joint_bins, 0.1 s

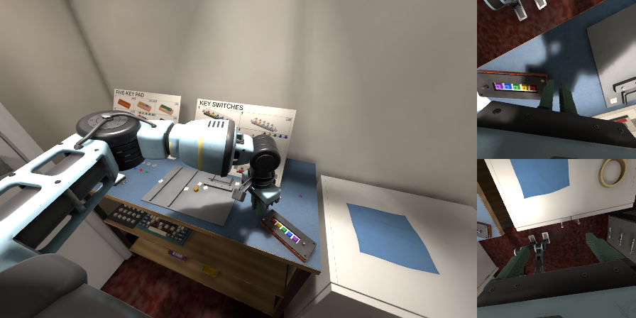R joints -4 114 41 115 -68 89 -141, 415 -378 201, 0 0 -100, 0 -100 0, 110. L joints 122 22 -102 95 95 -80 -146, 503 69 52, 0 0 -100, 62 78 0, 12. Torso joints 411. Base. Camera 194 28 472, 76 25 -60, 32 -95 0

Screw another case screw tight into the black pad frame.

128 128 128 128 128 128 128 255 127 133 129 126 128 127 158 29 128 128 128 128
